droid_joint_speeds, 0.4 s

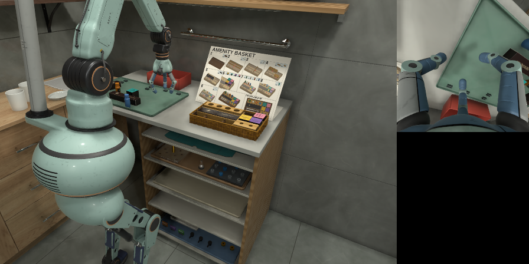R joints -1 16 119 -1 36 -86, 398 3 926, 0 -1 -100, 4 100 -1, 70, tips 0 -43 146, 37 21 147, -37 21 146. Torso joints 265. Base. Camera -613 -717 1390, 77 40 -50, 47 -88 2

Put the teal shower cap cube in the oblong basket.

[-0.58, 0.06, -0.13, -0.14, 0.08, -1.12, 0.51, 0.000, 0.000, 0.000, 0.000, 0.000, 0.000, 0.000, 0.000, 0.000, 0.000, 0.000, 0.000, 0.000]
